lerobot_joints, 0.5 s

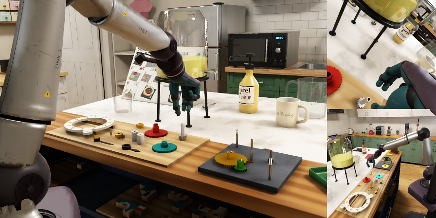R joints -35 20 5 93 -1 28 0, 482 371 110, 2 2 -100, 75 66 3, 31, tips 15 25 124, 23 71 126, 6 71 125, -10 40 66, -21 39 59. Torso joints 613. Base. Camera 187 -543 359, 24 94 -25, 97 -26 -3
{"j1.pos": -35.2, "j2.pos": 19.5, "j3.pos": 5.2, "j4.pos": 93.1, "j5.pos": -1.4, "j6.pos": 28.4, "j7.pos": -0.5, "grip.pos": 32, "thumb_x.pos": 14.9, "thumb_y.pos": 24.8, "thumb_z.pos": 124.4, "index_x.pos": 23.3, "index_y.pos": 71.0, "index_z.pos": 125.7, "middle_x.pos": 6.2, "middle_y.pos": 70.6, "middle_z.pos": 125.4, "ring_x.pos": -9.6, "ring_y.pos": 40.4, "ring_z.pos": 65.8, "little_x.pos": -21.4, "little_y.pos": 39.0, "little_z.pos": 59.4, "t1.pos": 613.0, "forward.pos": 0.0, "left.pos": 0.0, "turn_left.pos": 0.0}

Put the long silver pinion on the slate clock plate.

{"j1.pos": -35.2, "j2.pos": 19.5, "j3.pos": 5.2, "j4.pos": 93.1, "j5.pos": -1.4, "j6.pos": 28.4, "j7.pos": -0.5, "grip.pos": 21, "thumb_x.pos": 15.4, "thumb_y.pos": 29.0, "thumb_z.pos": 123.6, "index_x.pos": 23.3, "index_y.pos": 66.3, "index_z.pos": 124.9, "middle_x.pos": 6.2, "middle_y.pos": 66.6, "middle_z.pos": 124.6, "ring_x.pos": -10.6, "ring_y.pos": 40.4, "ring_z.pos": 65.8, "little_x.pos": -20.4, "little_y.pos": 39.0, "little_z.pos": 59.4, "t1.pos": 613.0, "forward.pos": 0.0, "left.pos": 0.1, "turn_left.pos": 0.0}
